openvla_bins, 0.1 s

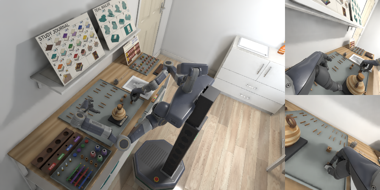R -77 40 1737, -29 78 55, -87 -46 20, 5, tips 15 32 124, 16 61 125, 6 44 74, -10 40 66, -22 39 60. L -321 77 1382, 49 14 86, 53 74 -41, 59, tips 15 3 124, 15 -97 126, 6 -44 74, -10 -41 66, -21 -40 59. Base. Camera 1321, 15 -69 -70

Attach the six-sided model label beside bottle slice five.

128 128 128 128 128 128 0 128 130 128 128 126 128 128 128 128 128 128 128 128 128 128 128 128 128 128 128 128 157 128 128 128 128 128 128 128 128 128 128 128 128 128 128 128 128 128 128
